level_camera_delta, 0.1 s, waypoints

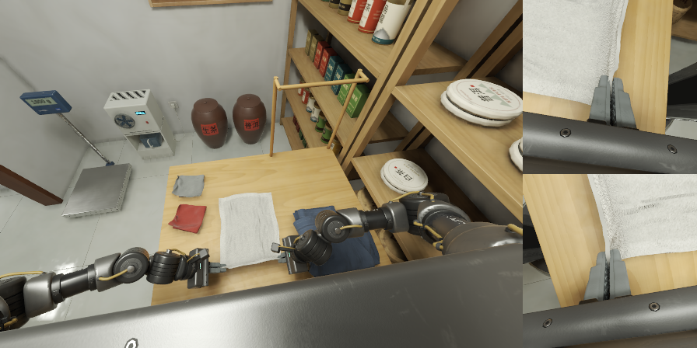R 74 750 155, -36 93 4, -14 -10 98, 3. L -140 752 124, 65 75 11, 15 2 -99, 3. Base. Head -9 54. Camera 1623, 0 81 58, 100 0 0

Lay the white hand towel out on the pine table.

R500500503492500498498 L500501504496500501497 B500500500 E499500
